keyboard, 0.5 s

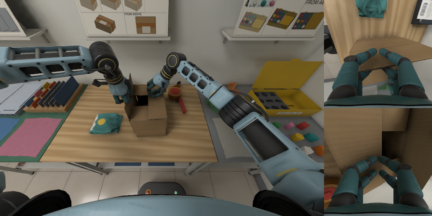R -56 425 442, -54 84 0, -84 -54 -5, 2, tips 19 -9 131, 19 10 131, -19 10 131, -19 -9 132. L -168 374 352, 0 98 20, -3 -20 98, 4, tips 18 10 131, 19 -10 131, -19 -10 131, -19 10 131. Base. Head 0 52. Camera 639, 0 79 62, 100 0 0

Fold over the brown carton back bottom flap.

R> d7 r1 w1 i2 l11 z4 L> a1 f1
